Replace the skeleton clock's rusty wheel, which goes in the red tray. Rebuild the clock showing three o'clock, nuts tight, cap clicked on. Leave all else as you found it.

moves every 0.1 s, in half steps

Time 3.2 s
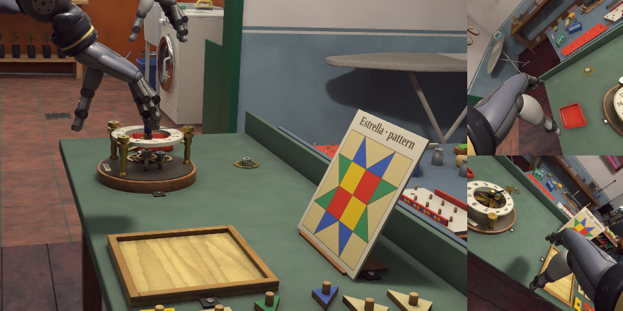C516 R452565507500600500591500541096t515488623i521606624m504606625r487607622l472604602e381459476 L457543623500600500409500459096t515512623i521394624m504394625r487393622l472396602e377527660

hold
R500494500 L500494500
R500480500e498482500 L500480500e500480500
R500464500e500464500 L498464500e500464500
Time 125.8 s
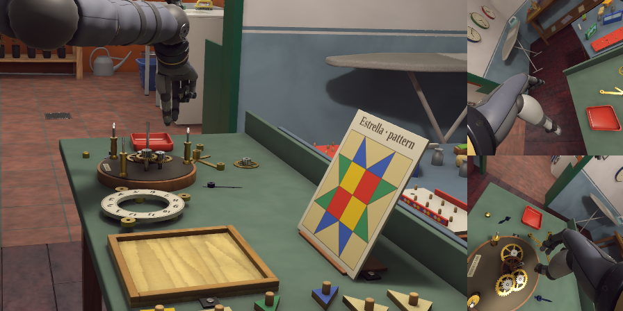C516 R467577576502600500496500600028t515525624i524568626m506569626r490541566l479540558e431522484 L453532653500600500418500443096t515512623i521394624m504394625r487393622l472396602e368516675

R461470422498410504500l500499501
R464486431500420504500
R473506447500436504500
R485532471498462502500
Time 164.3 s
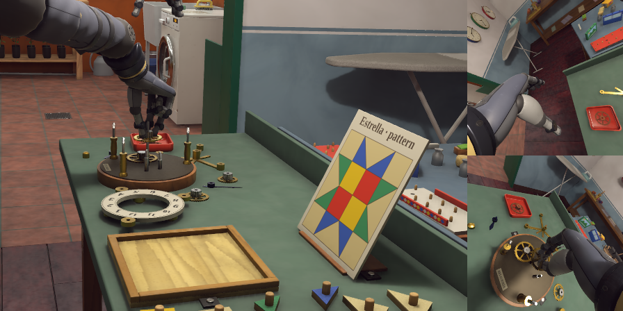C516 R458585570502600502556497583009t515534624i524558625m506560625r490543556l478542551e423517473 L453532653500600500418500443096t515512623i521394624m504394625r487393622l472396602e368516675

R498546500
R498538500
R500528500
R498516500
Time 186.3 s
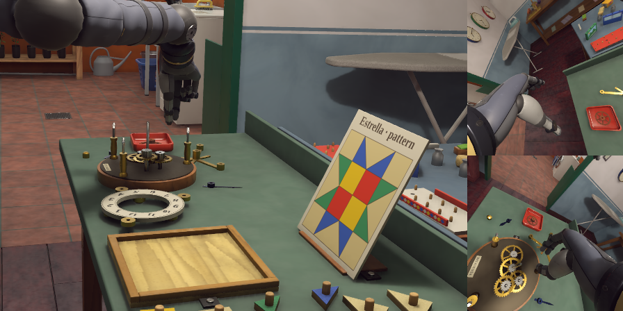C516 R469579581498600501509500600028t515525625i524568626m506568626r490540564l478539559e433523487 L453532653500600500418500443096t515512623i521394624m504394625r487393622l472396602e368516675

R534536571500574498500
R534540573498574498500e523552562
R536544573498576498500e519570576
R534552569500576498500e517568586
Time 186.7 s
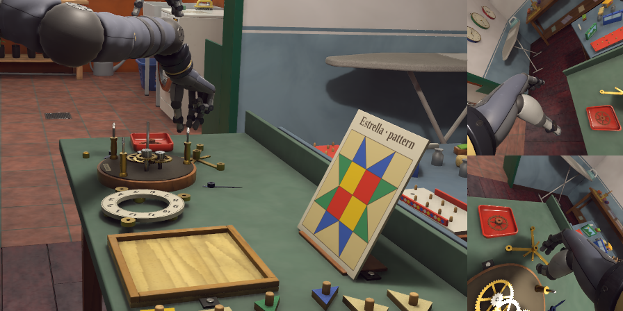C516 R477587596498600500560501580028t515525625i524568626m506568626r490540566l479539559e438532500 L453532653500600500418500443096t515512623i521394624m504394625r487393622l472396602e368516675

R531554561500566496500
R519546538498540498500
R507534517498518498500
R502520502
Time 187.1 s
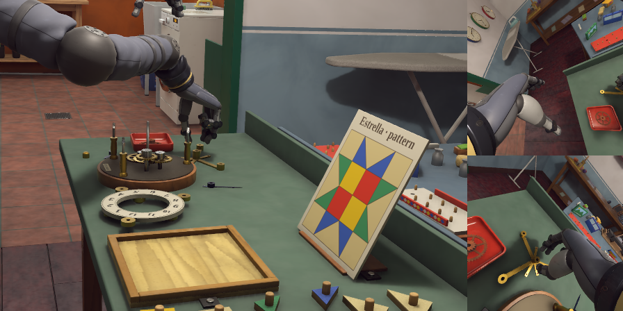C516 R481597605499600500583501556028t515525625i524568626m506568626r490540566l479539559e440541513 L453532653500600500418500443096t515512623i521394624m504394625r487393622l472396602e368516675

hold
hold
hold
hold
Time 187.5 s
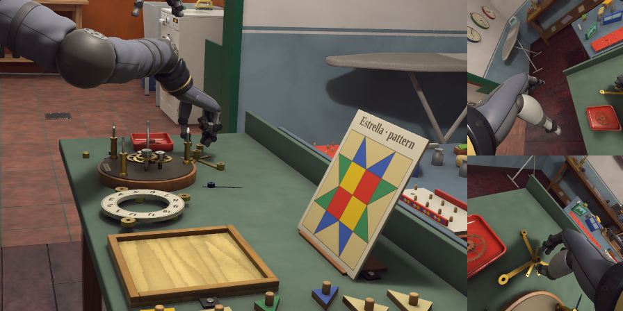C516 R481598605500600500583500556028t515525625i524568626m506568626r490540566l479539559e440541513 L453532653500600500418500443096t515512623i521394624m504394625r487393622l472396602e368516675

hold
hold
R498514500500504500500t500502499i500498499m500498499
R496528500500506500500t500502500i500498500
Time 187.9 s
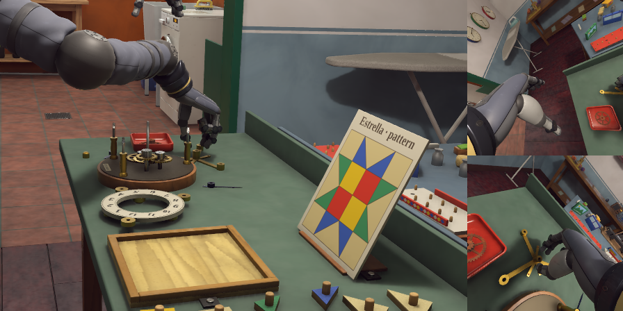C516 R481600605500600500584500554026t515526624i524567625m506567625r490540566l479539559e439542514 L453532653500600500418500443096t515512623i521394624m504394625r487393622l472396602e368516675

R496530502i500499500
R498524502
R500512500
R500504498
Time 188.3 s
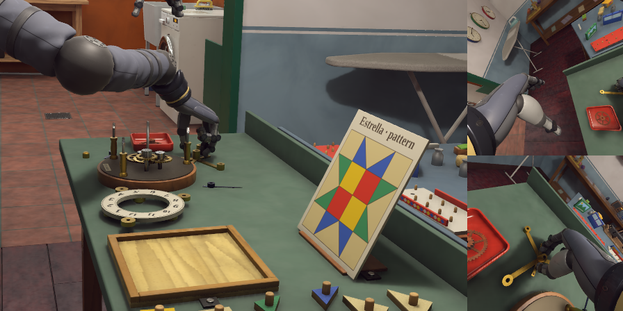C516 R481604605500600500584500554024t515527625i524566626m506566625r490540566l479539559e439544514 L453532653500600500418500443096t515512623i521394624m504394625r487393622l472396602e368516675

hold
hold
Rt500505500i500495500m500497501
Rm500496501
Rt500505500i500494500m500496500
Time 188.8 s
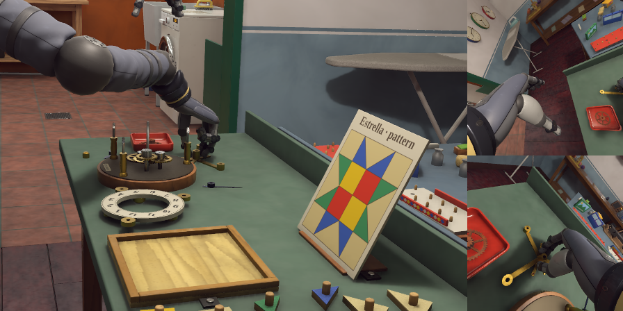C516 R481604605500600500584500554017t515531625i524562626m506564626r490540566l479539559e439544514 L453532653500600500418500443096t515512623i521394624m504394625r487393622l472396602e368516675

Rt500505500i500494500m500494500
Rt500505500i500494500m500494500
Rt500505500i500494500m500495500
Rt500504499i500497499m500498499
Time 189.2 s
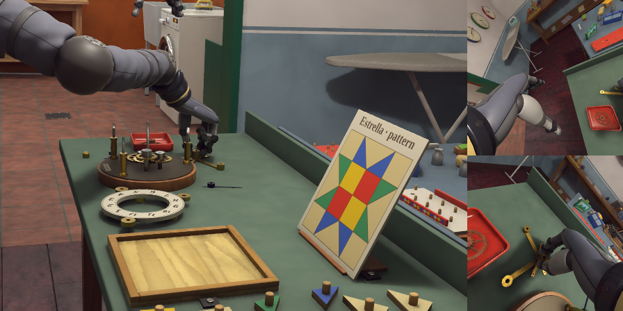C516 R481604605500600500584500554010t515533625i524558626m506559626r490540566l479539559e439544514 L453532653500600500418500443096t515512623i521394624m504394625r487393622l472396602e368516675

Rt501511496i499495498m500496497r500500498l500500499
Rt502518493i498492496m499493496r500500497l500500497
Rt502520492i498491496m499492496
R500498502t502519493i498490496m499491496r500500497
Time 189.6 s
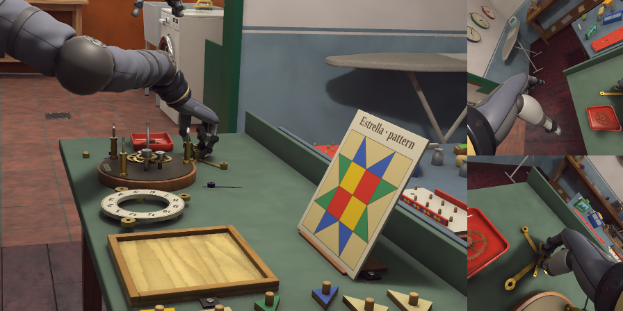C516 R481604605500600500584500554007t515536624i524558625m506559625r490540563l479540557e439544514 L453532653500600500418500443096t515512623i521394624m504394625r487393622l472396602e368516675

R500488502r500500497l501501498
R500478500l501501498
R500470500r500500497l501501498
R498468500l500500498
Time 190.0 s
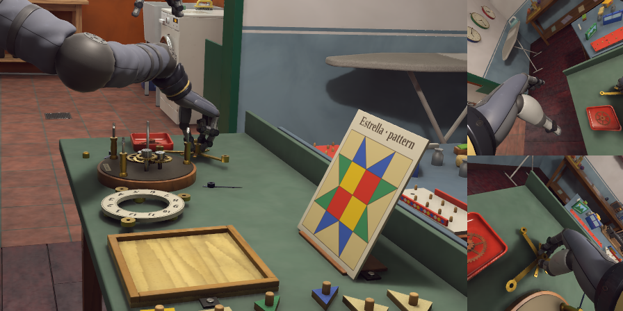C516 R481599605500600500584500554007t514536624i524558625m505558625r490540560l479541555e439543514 L453532653500600500418500443096t515512623i521394624m504394625r487393622l472396602e368516675

R498478500r500501497l500500498
hold
Rr500501498l500501498
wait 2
Rt503517494i497489496r500501499l500501499
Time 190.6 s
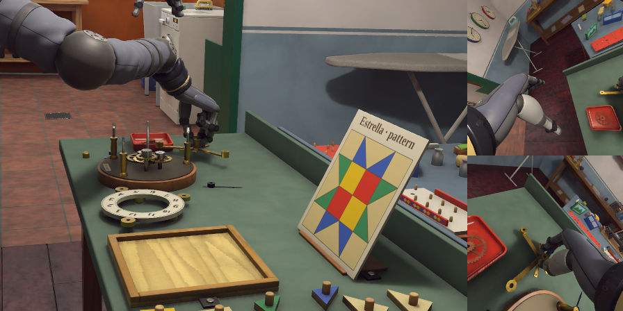C516 R481598605500600500584500554007t514536624i524557625m505558625r490541557l478541552e439542513 L453532653500600500418500443096t515512623i521394624m504394625r487393622l472396602e368516675

hold
hold
R500488500r499501499
R496472496500496500500
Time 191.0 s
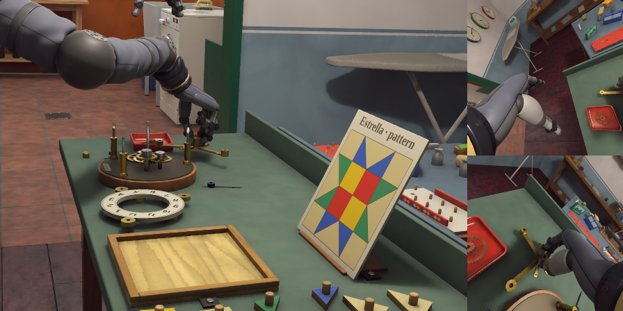C516 R481596605500600500584500554007t514536624i524557625m505558625r490542556l478542551e439542513 L453532653500600500418500443096t515512623i521394624m504394625r487393622l472396602e368516675

R489450483500486500500
R481434468500476500500e500458450
R468430453502462502500e492448429
R459434440502450502500
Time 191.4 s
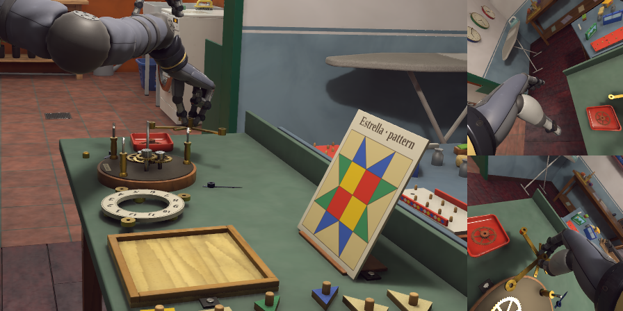C516 R476583597499600500570500571007t514536624i524557625m505558625r490543556l478542551e439534503 L453532653500600500418500443096t515512623i521394624m504394625r487393622l472396602e368516675

R456442432502444500500
R454448428502440500500
R451458423502436502500
R449466421502434502500
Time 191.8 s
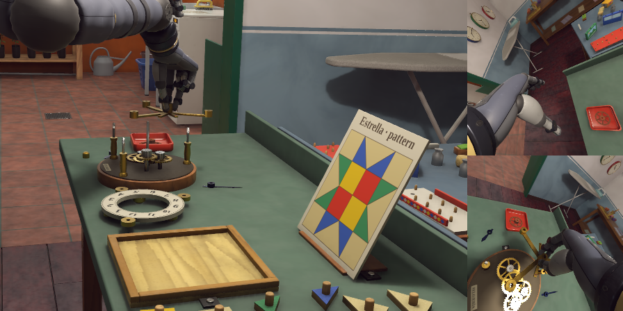C516 R465572581499600501531499595007t514536624i524557625m505558625r490543556l478542551e432523485 L453532653500600500418500443096t515512623i521394624m504394625r487393622l472396602e368516675

R452478428504438502500
R459492438504446502500
R475508462502466502500
R489518485500486502500
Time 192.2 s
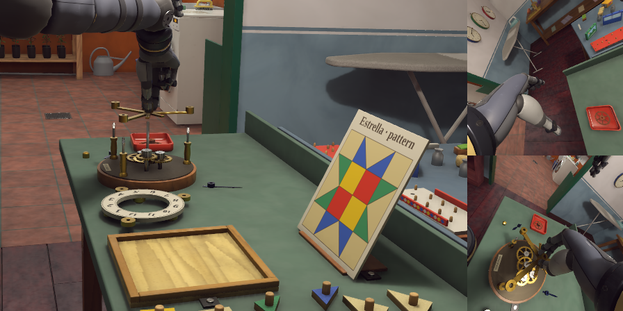C516 R458571570498600503499497600007t514536624i524557625m505558625r490543556l478542551e425518475 L453532652500600500418500443096t515512623i521394624m504394625r487393622l472396602e368516675

R496516496
hold
R500500500500500500500
R500500500
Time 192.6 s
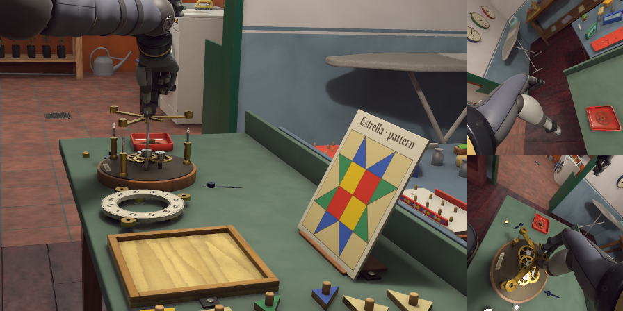C516 R458573570498600503499497600007t514536624i524557625m505558625r490543556l478542551e424518475 L453532653500600500418500443096t515512623i521394624m504394625r487393622l472396602e368516675

hold
hold
hold
R500500500500498500500
R500504500t504518494i498488496m501493497r500501500
